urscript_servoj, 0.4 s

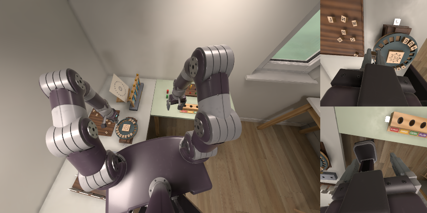R joints 4 6 36 112 0 25 -4, 358 -208 1009, 0 0 -100, 0 -100 0, 94. L joints 8 33 26 108 -1 12 -33, 392 235 915, 0 0 -100, -44 -90 0, 16. Torso joints 788. Base. Camera 8 -15 1649, 50 -12 -86, -23 -97 0
servoj([0.0646, 0.1109, 0.6333, 1.9584, -0.0008, 0.4395, -0.0640]) # right
rq_move(0) # right
servoj([0.1353, 0.5767, 0.4581, 1.8922, -0.0145, 0.2088, -0.5758]) # left
rq_move(212) # left
set_torso([0.788])
set_base([0.000, 0.000, 0.0000])

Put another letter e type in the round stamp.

servoj([0.0650, 0.1107, 0.6329, 1.9591, 0.0005, 0.4394, -0.0655]) # right
servoj([0.0958, 0.5750, 0.4831, 1.9136, 0.0271, 0.1691, -0.7707]) # left
rq_move(255) # left
set_base([0.000, 0.000, -0.0006])
